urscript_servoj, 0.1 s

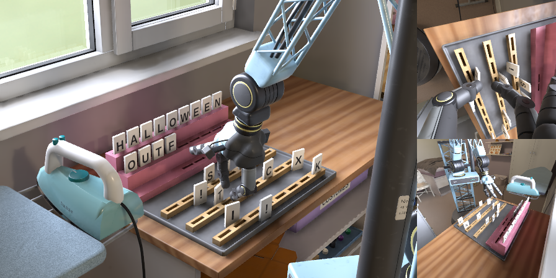R joints -27 18 -1 131 -5 15 12, 555 238 107, 26 10 -96, 91 32 28, 17, tips 0 -21 175, 30 127 155, 0 20 178, -30 127 155. Torso joints 425. Camera -622 545 823, 88 -19 -44, -20 -98 2
servoj([-0.4789, 0.3197, -0.0189, 2.2795, -0.0894, 0.2633, 0.2030])
rq_move(226)
set_thumb([0.000, -0.021, 0.175])
set_index([0.030, 0.127, 0.155])
set_middle([0.000, 0.020, 0.178])
set_ring([-0.030, 0.127, 0.155])
set_torso([0.425])

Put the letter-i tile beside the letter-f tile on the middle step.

servoj([-0.4688, 0.3214, -0.0039, 2.3053, -0.1163, 0.2436, 0.2308])
set_thumb([0.000, -0.020, 0.175])
set_index([0.030, 0.127, 0.154])
set_ring([-0.030, 0.127, 0.154])
